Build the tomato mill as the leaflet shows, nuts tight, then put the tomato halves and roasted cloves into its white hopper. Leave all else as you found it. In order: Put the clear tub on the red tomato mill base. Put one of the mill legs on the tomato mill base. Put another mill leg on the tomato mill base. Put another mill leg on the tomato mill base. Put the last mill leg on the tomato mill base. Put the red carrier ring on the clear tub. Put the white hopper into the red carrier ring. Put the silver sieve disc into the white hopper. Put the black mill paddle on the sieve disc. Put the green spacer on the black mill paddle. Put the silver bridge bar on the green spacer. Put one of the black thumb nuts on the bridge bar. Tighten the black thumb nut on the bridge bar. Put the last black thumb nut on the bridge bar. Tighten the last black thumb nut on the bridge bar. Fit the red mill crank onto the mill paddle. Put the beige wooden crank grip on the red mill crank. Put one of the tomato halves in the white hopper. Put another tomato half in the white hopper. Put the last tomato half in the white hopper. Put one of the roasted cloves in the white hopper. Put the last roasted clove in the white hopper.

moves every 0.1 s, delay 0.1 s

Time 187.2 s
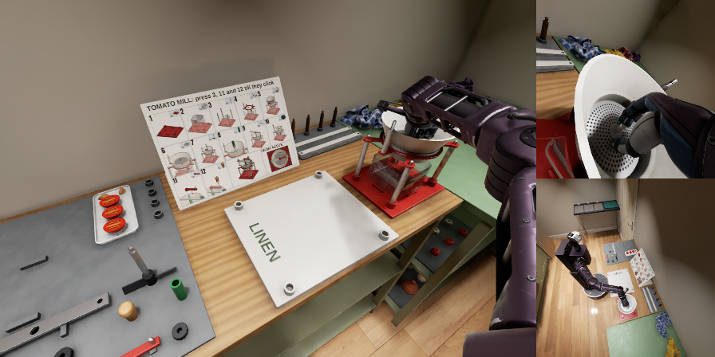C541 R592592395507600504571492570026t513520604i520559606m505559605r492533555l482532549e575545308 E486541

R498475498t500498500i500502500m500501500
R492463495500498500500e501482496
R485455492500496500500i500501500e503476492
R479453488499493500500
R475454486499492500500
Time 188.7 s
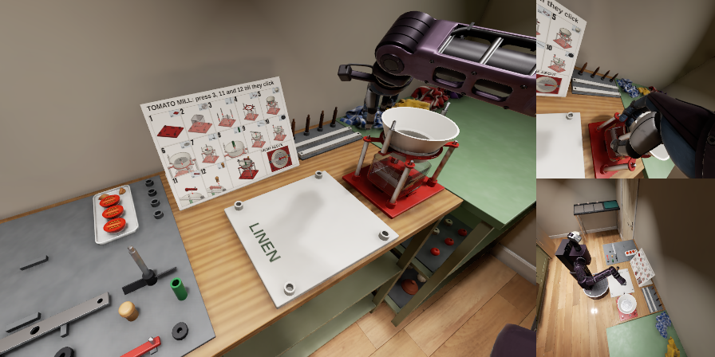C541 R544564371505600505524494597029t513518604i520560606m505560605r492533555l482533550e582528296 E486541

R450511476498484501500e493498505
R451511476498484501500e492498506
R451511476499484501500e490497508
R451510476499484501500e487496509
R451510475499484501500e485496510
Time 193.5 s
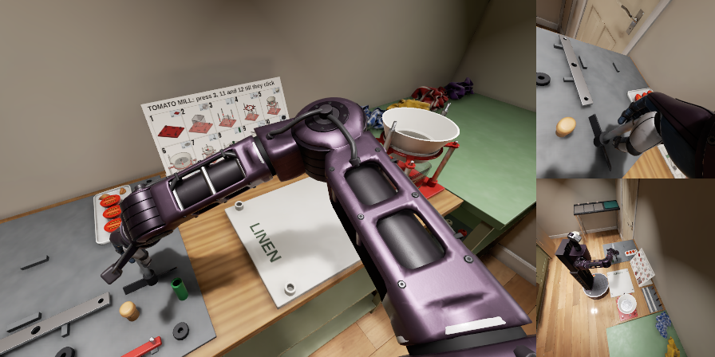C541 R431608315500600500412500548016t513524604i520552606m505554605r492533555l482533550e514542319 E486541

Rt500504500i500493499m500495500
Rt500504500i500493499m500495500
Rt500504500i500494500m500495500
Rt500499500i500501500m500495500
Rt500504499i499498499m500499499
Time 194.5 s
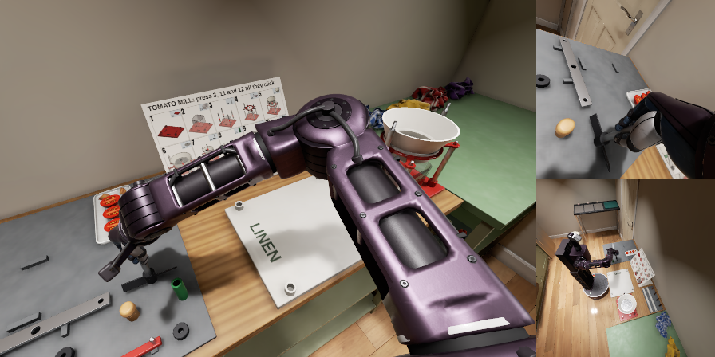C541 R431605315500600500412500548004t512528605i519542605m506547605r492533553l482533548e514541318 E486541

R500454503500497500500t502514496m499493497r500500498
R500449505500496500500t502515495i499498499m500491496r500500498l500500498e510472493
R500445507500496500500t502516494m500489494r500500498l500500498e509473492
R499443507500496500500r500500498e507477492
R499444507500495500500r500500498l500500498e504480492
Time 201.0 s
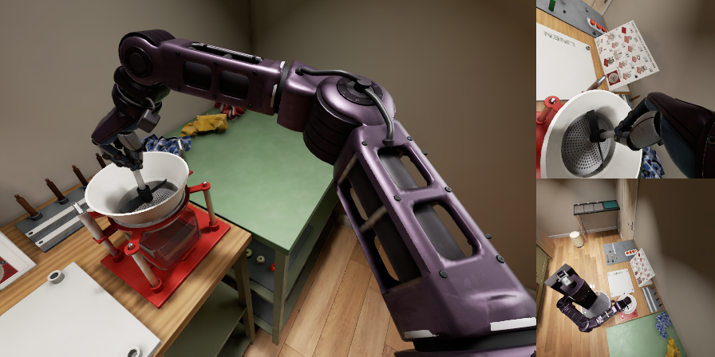C541 R432567338500599513401501489000t513529605i518535603m507547605r491536547l482535543e517535318 E486541

hold
Ri500499499
hold
R499499498
hold
hold
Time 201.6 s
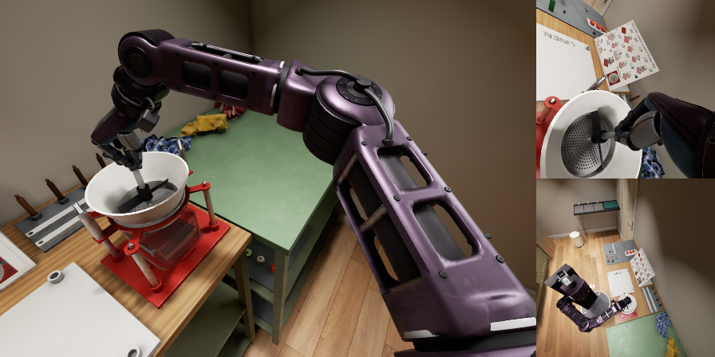C541 R432567338500599513401501489000t513530604i519536603m504547605r491536547l482535543e517535318 E486541

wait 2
R499499498501499499500t500515495
hold
R499499498501499499500
R500500498501498500500
R499500498501498500500
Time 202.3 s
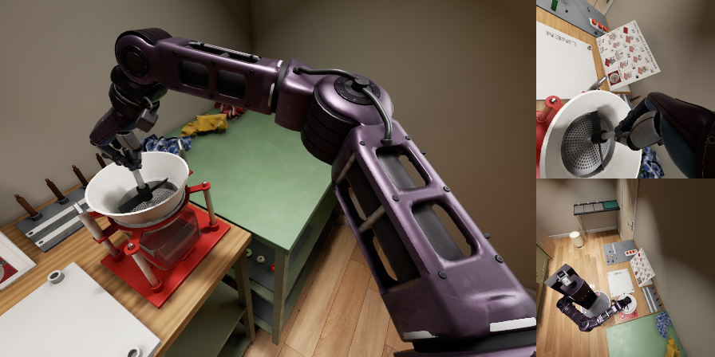C541 R432567338501599514401503487000t513530605i519536603m504547605r491536547l482535543e516535317 E486541

R499501498501498499500
R499501498501499499500
R500503498
R500505499501500500500
R500508499
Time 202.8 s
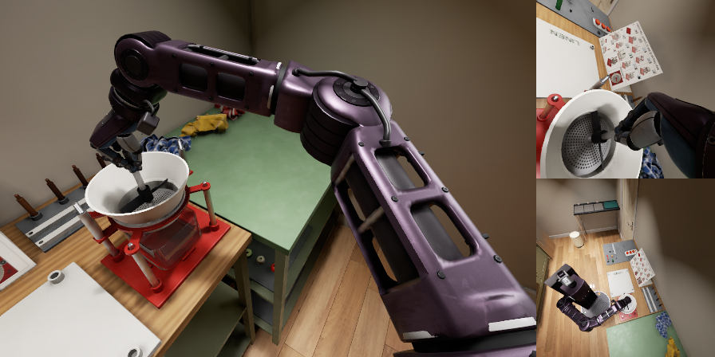C541 R432568338501599515401504485000t513530605i519536603m504547605r491536547l482535543e516535318 E486541

R499508498e500501501
R499505498e501499500
hold
hold
R500499499
hold
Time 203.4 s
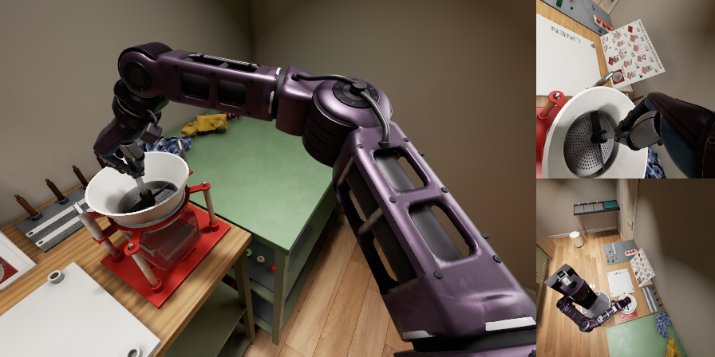C541 R432571337501599516401504485000t513530605i519536603m504547605r491536547l482535543e517536318 E486541

hold
Rt499515495
hold
R500500499
R500506499
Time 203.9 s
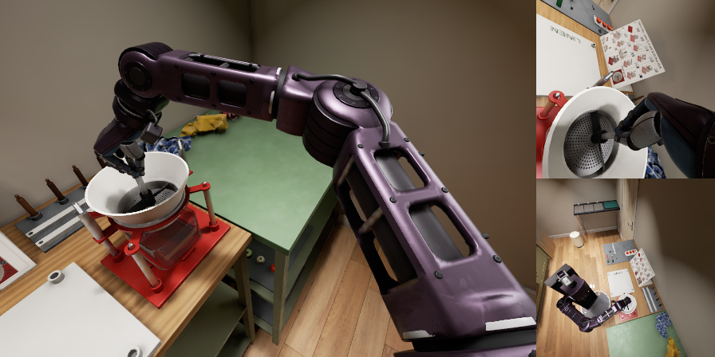C541 R432571337501599516401504485000t512529605i519536603m504547605r491536547l482535543e517536318 E486541

R499511499
R499509498
hold
hold
hold
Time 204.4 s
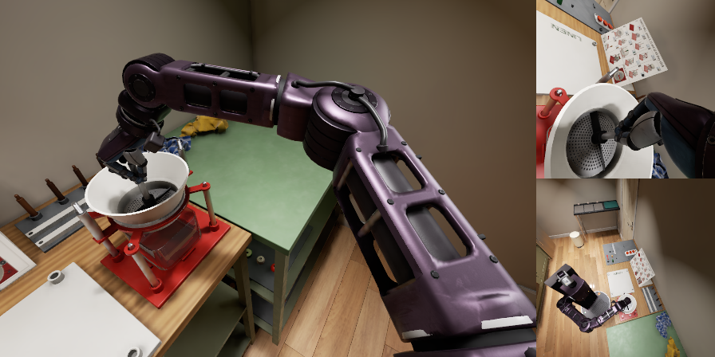C541 R432574337501599516401504485000t512529605i518536603m504547605r491536547l482535543e517538318 E486541

Rt499511496m500490495
Rt500504499i499500500m500497499
Rt500499500i500501500m500501500
Rt500497500i501503501m500503500
Rt500495500i501505502m500505500
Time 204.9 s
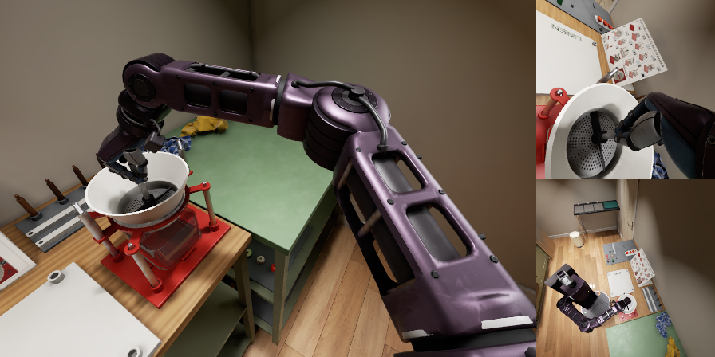C541 R432574337501599515401503485001t512528605i518536603m504548606r491536547l482535543e517538318 E486541

Rt501489499i502520503m500515499r500500501l500500502
Rt501492500i501523502m501513500r500498505l500499502
Ri501524499m501507499r500499504l501498505
Rt500499500i500511499m501500500l500499503
Ri500503500m501498500r500500502
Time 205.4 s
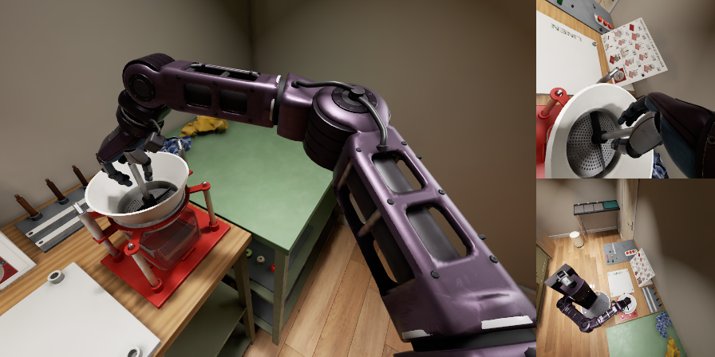C541 R432575337501599515401504485029t512518605i520559605m504561605r491534551l482533546e517538318 E486541

R500498499l500500501
R500488499r500500502l500500501
R500476499
R499465498r500500502l500500501
R499459498t500497500i500503500m500503500l501500501
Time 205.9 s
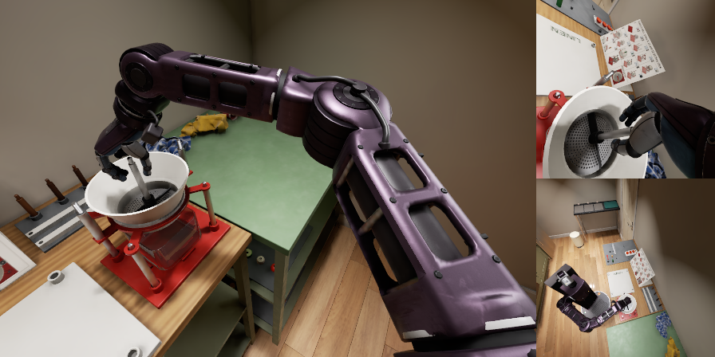C541 R432568338501599516401503485028t512519605i520560605m505560605r491534553l481533548e516534317 E486541

R499463498l501500501
R499473499m500503500r500500501l501500501e493484493
R499485499l500500501
hold
hold
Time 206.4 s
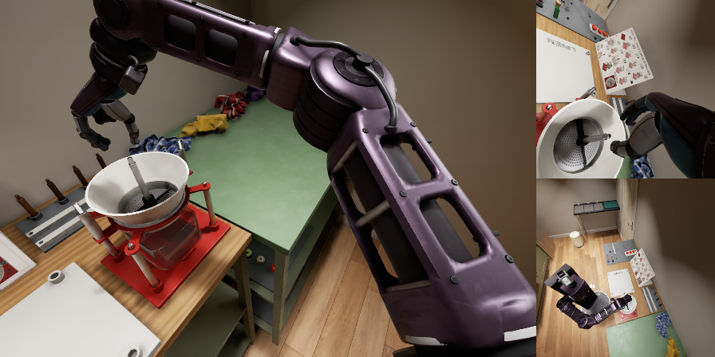C541 R432554337501599515401503485034t512516605i520563605m505563605r491534555l482533549e513527314 E486541

hold
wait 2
B497505506
B491514516
B485525528
B479534538
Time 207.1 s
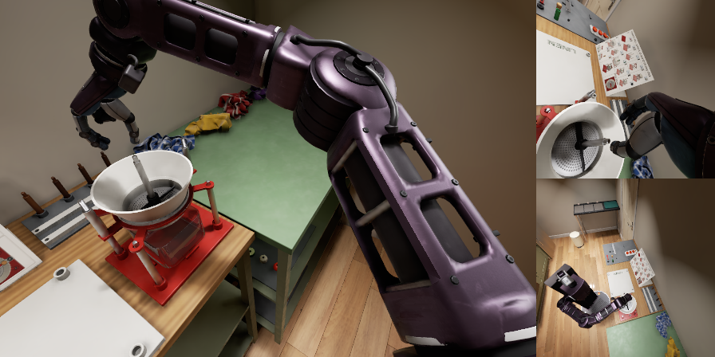C541 R431554337501599515401503485034t512516605i520563605m505563605r491534555l482533549e512527313 E486541

B474542548
B469547555
B465552562
B464554564
B463556566
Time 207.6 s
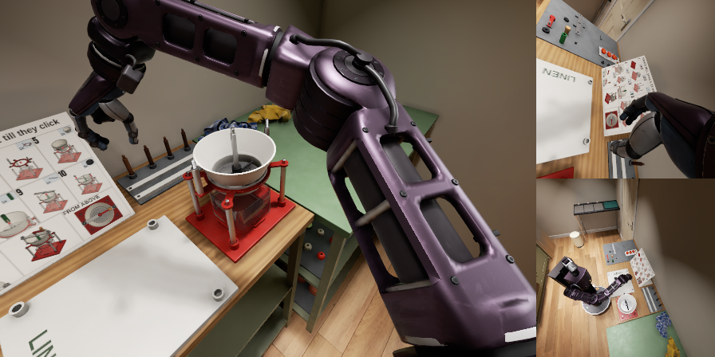C541 R432554337501599515401503485034t512516605i520563605m505563605r491534555l482533549e508527312 E486541

B464555564
B466551560
B469547555
B474541548
B480533538
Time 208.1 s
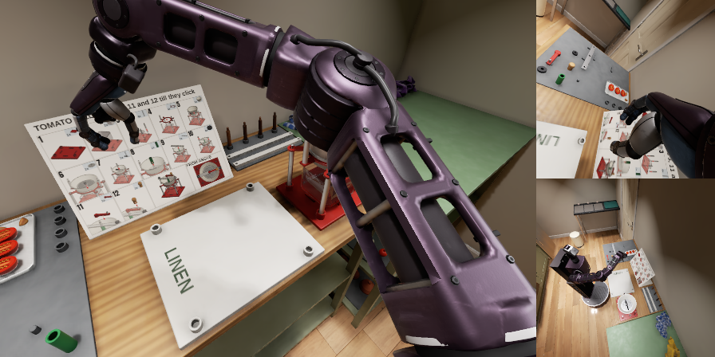C541 R432554337501599516401504485034t512516605i520563605m505563605r491534555l482533549e511527313 E486541

B485524528
B491514516
R504499501
hold
hold
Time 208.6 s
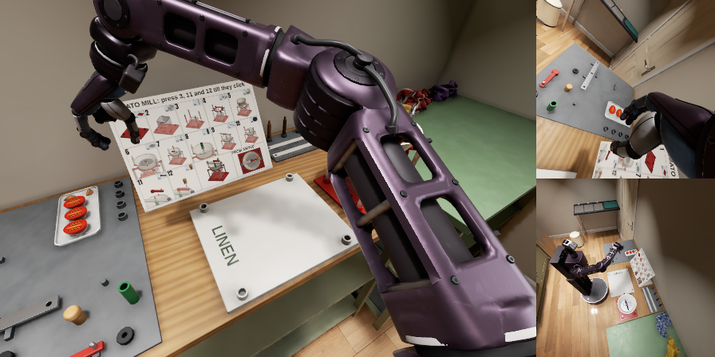C541 R432554338501599516401504485034t512516605i520563605m505563605r491534555l482533549e514528315 E486541

hold
hold
hold
hold
hold
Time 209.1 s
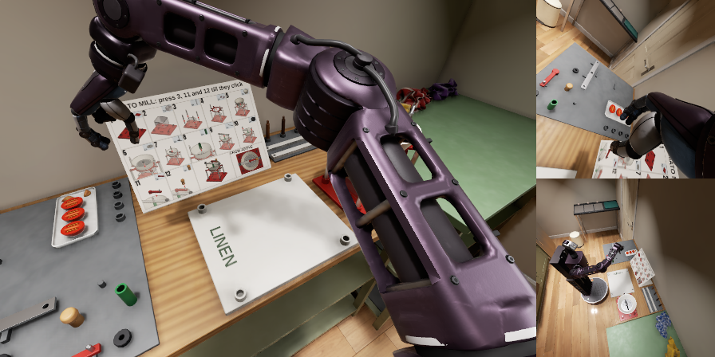C541 R432554337501599516401504485034t512516605i520563605m505563605r491534555l482533549e513527314 E486541

hold
hold
R498511491499499500500
R496523484498499500500
R494533478497499500500
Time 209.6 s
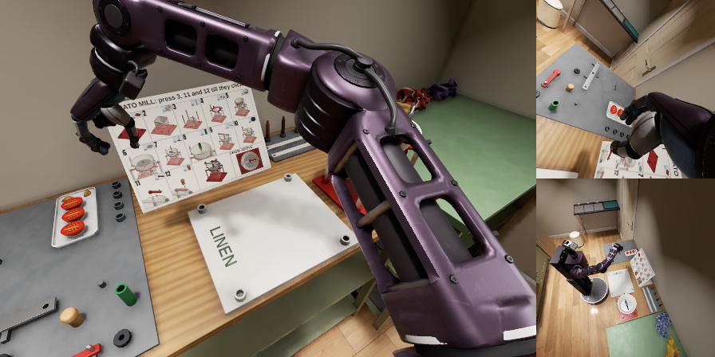C541 R431559335501599514401503484034t512516605i520563605m505563605r491534555l482533549e515530316 E486541

R493538474497498500500
R493542472497498500500e504517506
R493543472496498500500e501517505
R493542472496498500500e499519504
R492542472496498501500e496519503
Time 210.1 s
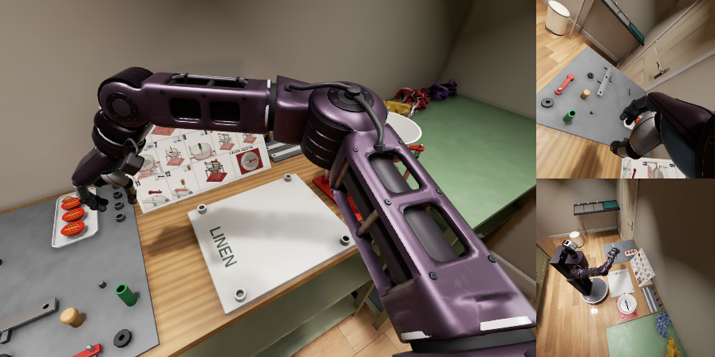C541 R428581321501600508402503481034t512516605i520563605m505563605r491534555l482533549e515539318 E486541

R492541472496498501500
R493542472496498500500
R493541473497498500500
R493539475497498500500
R495531482
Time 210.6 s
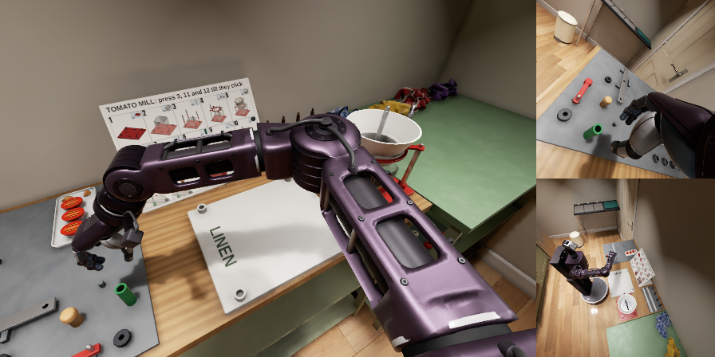C541 R424603307500600501403501477034t512516605i520563605m505563605r491534555l482533549e511550319 E486541

R498523489499499500500e495510499
R499512495
R500504498
hold
hold
